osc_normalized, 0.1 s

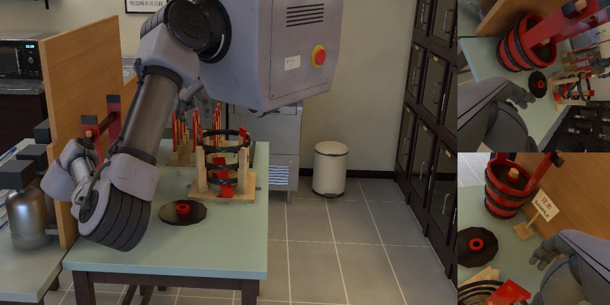R 570 -311 278, -12 -19 -98, 51 83 -22, 62, tips 15 9 124, 24 85 126, 5 86 126, -11 40 66, -27 38 60. L 278 163 287, -30 -95 -8, -72 17 67, 96, tips 15 12 123, 26 -105 124, 5 -106 125, -16 -106 122, -40 -102 103. Base. Camera -648 813 795, 64 -68 -37, -73 -69 0

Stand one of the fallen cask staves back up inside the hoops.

[-0.017, -0.007, -0.020, 0.018, -0.022, 0.002, -0.24, -0.002, 0.023, 0.002, 0.000, 0.000, 0.000, 0.000, -0.012, 0.000, 0.000, 0.000, 0.000, 0.000, 0.000, 0.000, 0.000, 0.000, 0.000, 0.000, 0.000, 0.000, -1.00, 0.000, 0.000, 0.000, 0.000, 0.000, 0.000, 0.000, 0.000, 0.000, 0.000, 0.000, 0.000, 0.000, 0.000, 0.000, 0.000, 0.000, 0.000]
